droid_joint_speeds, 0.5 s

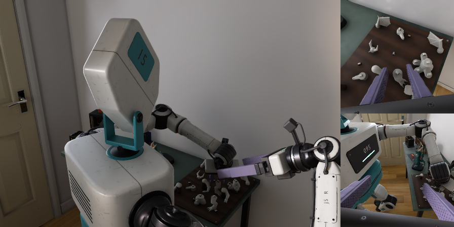R joints 67 58 -30 104 -37 96 -34, 335 -161 1072, -28 83 -48, 96 22 -18, 128. L joints 97 9 -107 86 -109 97 130, 542 116 794, 35 46 -82, 80 -60 0, 46. Torso joints 227. Camera -231 -671 1533, 52 77 -37, 83 -56 -1

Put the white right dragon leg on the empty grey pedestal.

[0.00, 0.00, 0.00, 0.00, 0.00, 0.00, 0.00, 0.00, 0.00, 0.00, 0.00, 0.00, 0.00, 0.00, 0.00, 1.00, 0.000]
